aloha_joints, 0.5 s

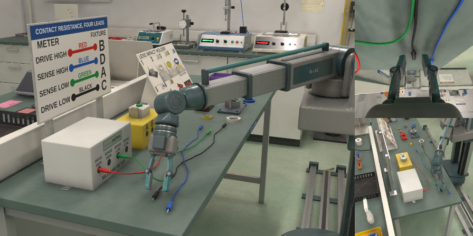R joints -55 86 148 149 21 -63 -44, 471 740 30, -4 51 -86, -100 -7 0, 36. Torso joints 603. Base. Camera 81 1657 530, 33 -90 -30, -94 -34 0
[-0.968, 1.507, 0.148, 0.149, 0.369, -1.096, -0.770, 0.38, 0.603, 0.000, 0.000, 0.000]

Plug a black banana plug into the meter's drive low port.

[-0.972, 1.494, 0.150, 0.152, 0.369, -1.082, -0.769, 0.00, 0.603, 0.000, 0.000, 0.000]
